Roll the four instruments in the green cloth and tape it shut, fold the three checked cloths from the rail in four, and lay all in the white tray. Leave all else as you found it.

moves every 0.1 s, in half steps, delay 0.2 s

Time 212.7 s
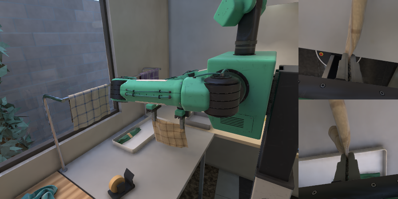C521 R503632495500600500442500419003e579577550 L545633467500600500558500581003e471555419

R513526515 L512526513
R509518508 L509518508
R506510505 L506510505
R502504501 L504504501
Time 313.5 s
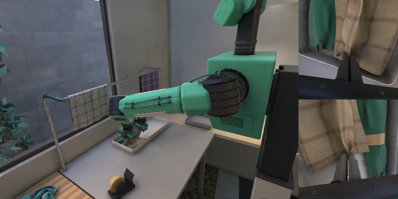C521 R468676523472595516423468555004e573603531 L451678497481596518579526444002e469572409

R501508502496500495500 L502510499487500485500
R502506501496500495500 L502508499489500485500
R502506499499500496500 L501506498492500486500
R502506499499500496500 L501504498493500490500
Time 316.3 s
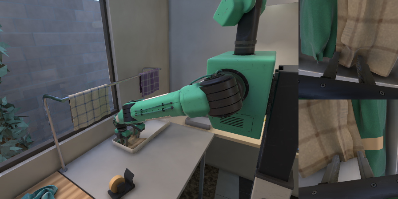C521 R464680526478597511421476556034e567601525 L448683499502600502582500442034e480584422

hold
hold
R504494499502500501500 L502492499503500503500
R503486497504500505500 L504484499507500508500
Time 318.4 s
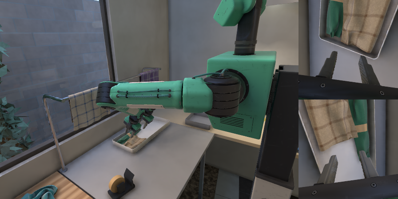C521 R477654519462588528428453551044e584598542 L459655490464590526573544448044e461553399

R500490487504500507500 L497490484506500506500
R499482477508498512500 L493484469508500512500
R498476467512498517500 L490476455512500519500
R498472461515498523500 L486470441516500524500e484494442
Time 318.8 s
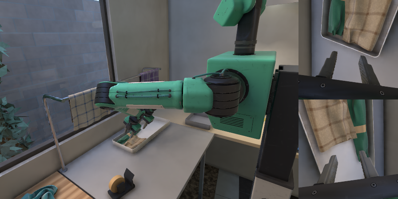C521 R477653518460587529429450551044e584599542 L458654489462588528572547449044e461553397

R497468455518496526500e496508493 L485466436518500526500e486496433
R496464453519496528500 L484464434519500528500e487506424
R496462453519496528500 L485462436521500527500e491522417
R497466451516496526500 L486466435519500528500e496538411
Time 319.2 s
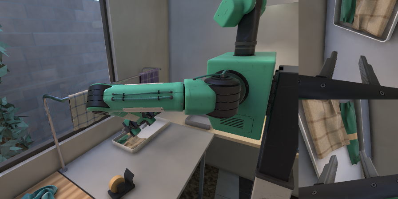C521 R476646509444574538439432541044e585601541 L454647476446575538561566456044e457552385

R496462451517496528500 L485464436519500530500
R496462453517498528500 L485462436519498530500
R495466456516498526500 L485462436519500528500e508524418
R491466457516496526500 L481462437519500528500e514532410
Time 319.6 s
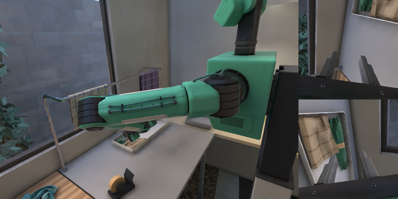C521 R475638499430555545454417530044e583603538 L451639462433556548546583468044e456557365

R487466456519496528500 L475462439519500530500
R482466455517496528500 L472466444519500528500
R478466456517496528500 L469466447519500528500
R472466456517494528500e467502468 L463466448519500528500
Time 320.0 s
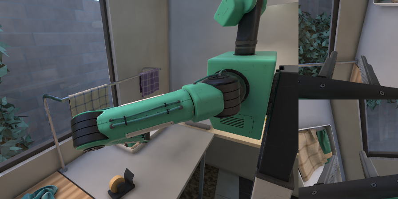C521 R472631489420534549471406518044e579606533 L446631448424534555528594480044e459562347

R468466456515494529500e463500467 L460466452519500528500e524518441
R463468455516494531500e462500464 L456466453519500528500
R459470456516494531500e460500458 L452466452519500528500
R456468459515494529500e460496458 L452464454519500530500
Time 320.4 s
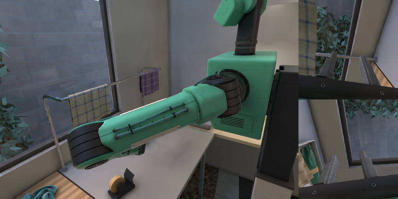C521 R467625481414513549489401507044e573607526 L438625439419513558511599493044e463564333

R457472463515494529500e462496457 L454468458519500528500
R458472465516494531500e461494455 L454468460519498528500
R459472469515494529500 L457468467519498528500
R459472477515494529500 L458470477518500526500
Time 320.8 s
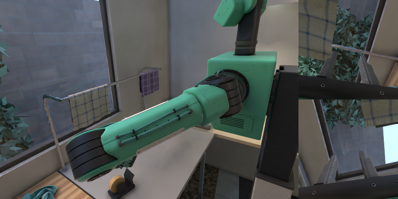C521 R455619471412485544514401494044e564607517 L426617428420485558488599509044e466565325

R462474484515494529500 L460472487518500524500
R467476493513496528500 L467476495515500523500
R473478500510496524500 L473480502512500519500
R482486501507496517500 L482484503508500514500
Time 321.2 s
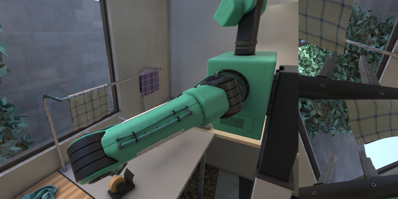C521 R446613466416461538535408484044e557605508 L417612423424463554470593522044e466567325

R490490501505498509500 L490488503507500508500
hold
R502496501501500502500 L502496499
hold
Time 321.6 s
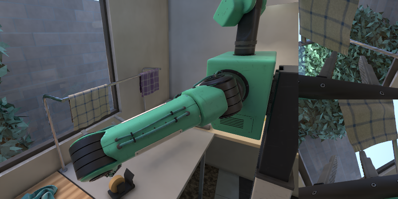C521 R442611466420451534545413480044e553604503 L412609424428453551462588528044e465570329

hold
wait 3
L505496503
hold
hold
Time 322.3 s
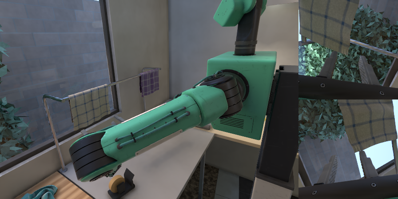C521 R442611466420450534546413480044e553604502 L412609424428453551462588528044e465570330

hold
R502494501501502502500 L502494501501498502500
R501490502501504504503 L499490502501498504503
R496484501502506506500 L495486504504500505500
R494478502504508507503 L493482504505500509503
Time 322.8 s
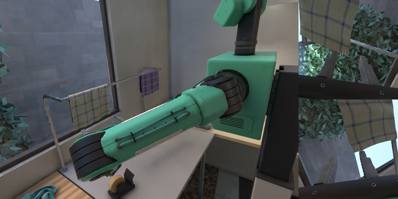C521 R442610466421449535546414479046e553604502 L412609424428452550461588528044e465570330

R494472502505510509500 L493480504507500510500
R494472502505510509500 L494478506507500510503
R494472502505510509500 L492478507507500510500
R493472504505510509504 L491478505505500511500e492498521
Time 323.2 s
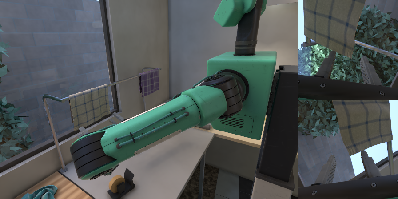C521 R440607467425445538549416475050e551603499 L411606425431447549456585531050e465570332

R491474505502508508500 L492478507505500509500
R489476505502506506500 L490478509504500505500
R488480508 L488482510
R488480510501500502496 L488482510501500502497
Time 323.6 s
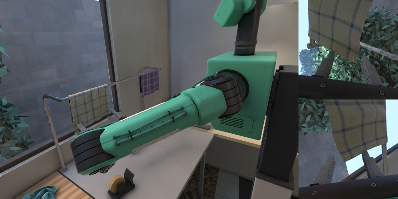C521 R437601467432439541552421468054e548601494 L408601426435439546450579535053e463570335

R491482511 L490482509
R494486508500500500492 L494484508500500500493
R501488502500500500492e493488498 L499488504
R504490499500500500495 L504490501500500500496
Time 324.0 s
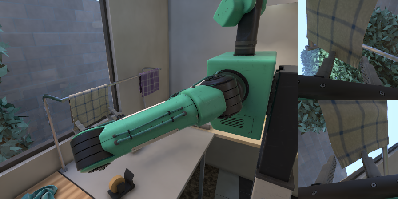C521 R434597469433438541553421468045e546599492 L405598428436438546449579536043e463570336

hold
R506496500 L504494499
hold
hold
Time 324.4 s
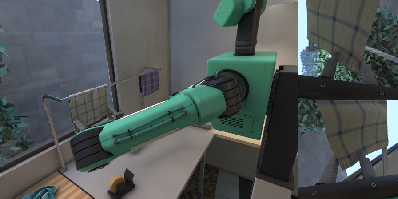C521 R434596469433438541553421468040e545597493 L405597428436438546450579536039e463569336

hold
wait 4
R506496500500500500496 L504496501500500500497
R506494500500500500492 L504494501500500500492
L502494501
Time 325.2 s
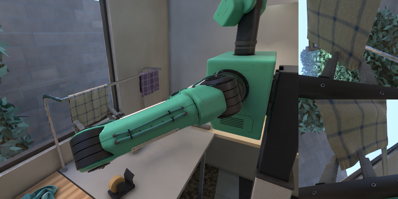C521 R434596469433438541553421468040e546597493 L404597428436438546450579536039e463569336

R504496501500500500492 L501496502500500500496
R502500501 L501500502
R501502502500500500495 L501502502500500500494
R501502502 L501502502
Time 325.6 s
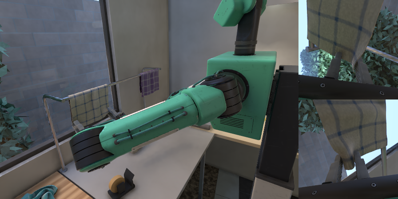C521 R435596469433439541552421468024e546597494 L404596428436439545450579536027e463569336

R501502502500500500494 L499502504500500500494
R501504502 L499502504
R501504502500500500496 L501504504498500501494
R501502504 L501504502
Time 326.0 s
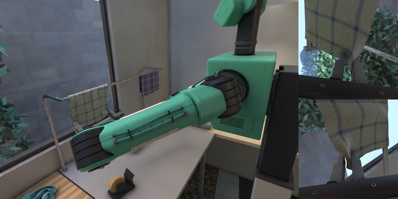C521 R434597469433439541552421468013e546598493 L404597429435439545450579536015e462569337

R501502504500500500497 L501502502500500500497
R501502502 L501500504
R501500502500500500497 L501500504501500502497
R502500501 L501500502
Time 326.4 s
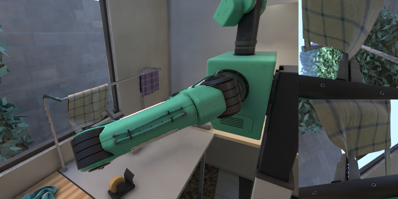C521 R433598470433439541552421467003e546598492 L403599429436439546450579535002e462570338

R502500501 L500500500500500500500
hold
hold
L504498501
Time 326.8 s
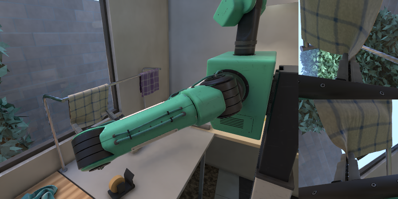C521 R433599470433439541552421467002e545598491 L402599430436438546450579535002e462571339

hold
hold
hold
hold
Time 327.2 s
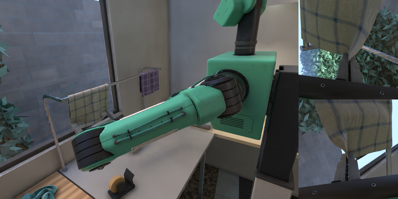C521 R433599470433439541552421467002e545598491 L402600430436439546450579535002e462571339

hold
hold
hold
hold
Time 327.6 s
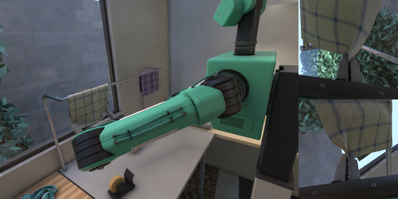C521 R433599470433439541552421467002e545598491 L402600430436439546450579535002e462571339

hold
hold
hold
hold
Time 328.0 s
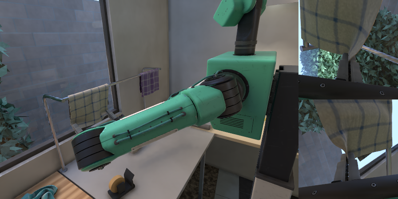C521 R433599470433439541552421467002e545598491 L402600430436439546450579535002e462571339

hold
hold
hold
hold
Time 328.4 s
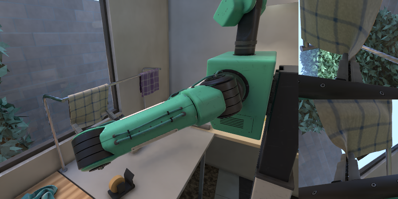C521 R433599470433439541552421467002e545598491 L402600430436439546450579535002e462571339

hold
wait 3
Re489484493
Re481470493
Re479466492
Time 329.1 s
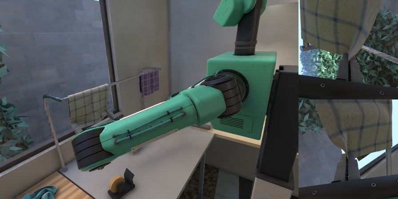C521 R433599470433439541552421467002e545598491 L402600430436439546450579535002e462571339

R502496501498500501500e481470491
R506492500e486476494 L506494498
R510490497498500499500 L511490495499500498500
R517484493496502495500 L518482490496500495500
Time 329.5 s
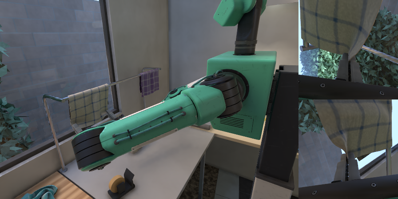C521 R433599470433439541552421467002e542591491 L402600430436439546450579535002e462571339

R526476488493504492500 L527476486493500492500
R532464482492506488500 L537466476492500488500
R539456478490506486500 L545458470489500485500e519458433
R544448474488506483500e500474535 L551446468488502481500e531450424
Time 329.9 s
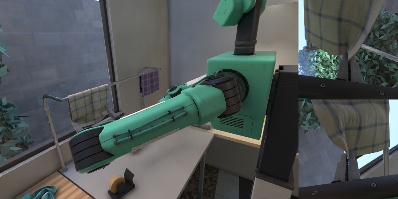C521 R435596468431443544549418469002e541588495 L405597428433442547453582533002e463567333

R548438473485504479500e500468534 L553438469485502479500e539452415
R547428475483504478500e499468530 L552430472485500477500e550454416
R546426480483504478500e499470525 L549428475482500476500e554460417
R544424480482502476500e498470520 L545424478482502476500e560466423
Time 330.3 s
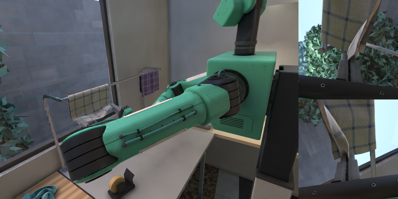C521 R444585463426457551536410476002e542582504 L415586421426457552465590525002e470557316

R540424481482500476500e496468514 L542424481484502476500
R540420481482500476500 L542422481484500476500
R543420483482502476500 L542420481482500476500
R543422483482500474500 L543420483482502474500
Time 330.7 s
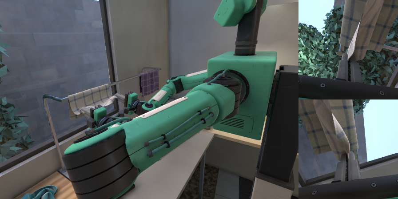C521 R453570458420478556519403488002e542576509 L424571415420478556482598513002e482550298

R539422484482500474500 L540422486484502474500
R536422489482500474500 L538422488482500474500
R535424491482502474500e482452482 L535426491482500474500
R530436495485502479500e485452486 L530438495484500476500
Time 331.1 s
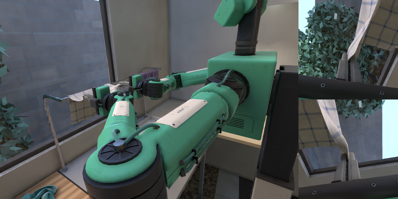C521 R461555455418498557502400499002e540570508 L431556412418498558498600501002e494549288

R522452495489500485500e489452493 L522456497488500483500
R513466494491498490500e496398516 L516468497490500488500
R515468500493500490500e506354527 L514472498493500490500e494500506
R518468505492502488500e510386518 L515470500492500488500e488484510
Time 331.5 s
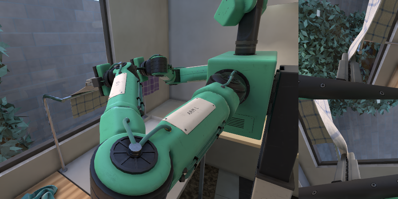C521 R467541453420519557485402511002e537560506 L437541410420519557516598489002e494547288

R523458501487502483500e507428504 L520458498489500485500
R527442498483500478500e510426497 L528440496485500479500
R530432497482498474500e516412499 L534432496482500474500
R535432500482498474500e521414502 L539432498481498472500
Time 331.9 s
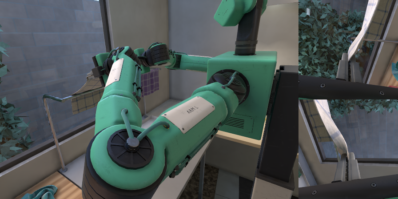C521 R470534452422529555476404517002e538536509 L440535409422529555524596483002e491544290

R540438500482498474500e525426505 L544438499481496472500
R543446504481496472500e527434506 L550446499481496472500
R544454507481492472500e529444514 L554454500484494474500
R545462511484490474500e532454522 L557460503484492474500e480436546
